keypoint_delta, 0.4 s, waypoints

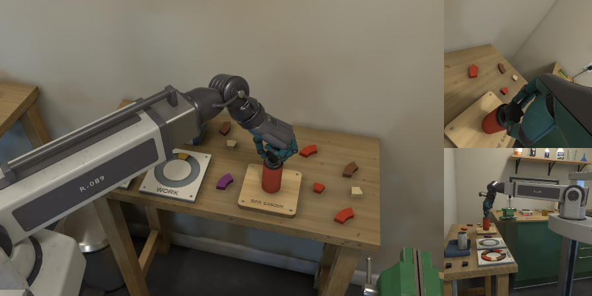R 110 732 694, -2 100 2, 100 2 -7, 31, tips 14 24 122, 24 70 123, 6 70 123, -8 28 68, -16 30 59. Base. Camera 883, -2 71 70, 100 2 0

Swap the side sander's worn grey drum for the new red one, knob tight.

R498500502514501534492500464t499500500i501501500m500501500r500500501l500501501 B500500500
